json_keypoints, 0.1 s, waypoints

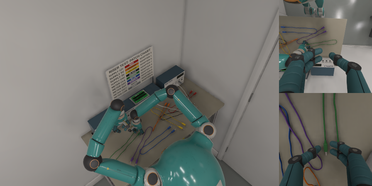R 472 22 888, 1 -2 -100, 98 21 1, 22, tips 0 -20 145, 12 19 146, -12 19 146. L 368 189 1222, 5 1 -100, -1 100 1, 16, tips 0 18 146, 12 -16 146, -12 -16 146. Base. Camera -308 472 2305, 57 -37 -74, -61 -79 -8
{"right": {"points": [470.7, 24.4, 1007.9, 451.7, 17.2, 887.8, 492.7, 26.0, 888.1], "thumb": [0.0, -20.2, 145.3], "index": [11.5, 18.9, 146.5], "middle": [-11.5, 18.8, 146.4]}, "left": {"points": [361.7, 188.3, 1341.4, 368.0, 207.4, 1221.7, 368.4, 171.0, 1221.5], "thumb": [0.0, 17.6, 145.5], "index": [11.5, -15.9, 146.5], "middle": [-11.5, -15.9, 146.5]}, "base": [0.0, 0.0, 0.000]}

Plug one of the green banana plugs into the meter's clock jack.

{"right": {"points": [471.8, 15.3, 985.8, 452.6, 8.3, 865.6, 494.1, 16.8, 866.0], "thumb": [0.0, -20.3, 145.2], "index": [11.5, 19.1, 146.4], "middle": [-11.5, 19.4, 146.4]}, "left": {"points": [361.3, 188.4, 1341.3, 368.3, 207.3, 1221.6, 368.5, 171.0, 1221.4], "thumb": [0.0, 17.2, 145.1], "index": [11.5, -16.2, 146.6], "middle": [-11.5, -16.2, 146.6]}, "base": [0.1, -0.4, 0.000]}
